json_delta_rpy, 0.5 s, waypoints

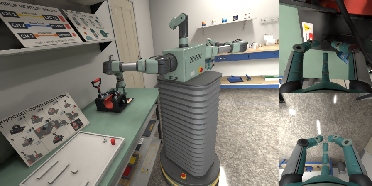R 104 -587 978, 0 0 -100, 100 -6 0, 14, tips 0 -15 147, 13 8 146, -13 7 146. L 540 269 890, 1 0 -100, 39 92 0, 38, tips 0 27 146, 24 -13 147, -23 -14 147. Base. Camera -535 843 1372, 75 -54 -38, -63 -76 -15

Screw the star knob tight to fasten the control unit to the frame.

{"right": {"position": {"x": 0.3, "y": 0.6, "z": 0.3}, "rotation": {"roll": 0.2, "pitch": 0.1, "yaw": 0.0}, "thumb": {"thumb_x": 0.0, "thumb_y": 0.1, "thumb_z": 0.0}, "index": {"index_x": 0.0, "index_y": 0.5, "index_z": 0.6}, "middle": {"middle_x": 0.1, "middle_y": 0.5, "middle_z": 0.6}}, "left": {"position": {"x": 0.4, "y": 0.3, "z": 1.5}, "rotation": {"roll": 0.2, "pitch": 0.0, "yaw": 0.2}, "thumb": {"thumb_x": 0.0, "thumb_y": 0.6, "thumb_z": 0.9}, "index": {"index_x": -0.1, "index_y": 0.2, "index_z": 0.0}, "middle": {"middle_x": -0.8, "middle_y": -0.1, "middle_z": 0.2}}, "base": {"forward": -0.4, "left": 0.6, "turn_left": 0.0}}
